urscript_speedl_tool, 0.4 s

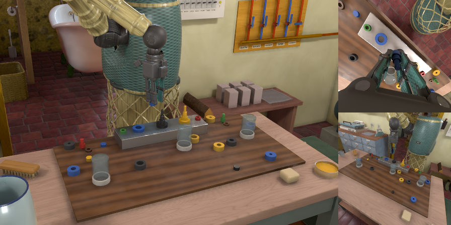R -37 547 1305, 1 100 0, 66 -1 75, 22. Camera 731, 1 42 91, 100 -3 0

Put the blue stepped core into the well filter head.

speedl(in_tool([0.034, -0.146, 0.124, 0.01, 0.00, 0.83]), a=5)
rq_move(232)
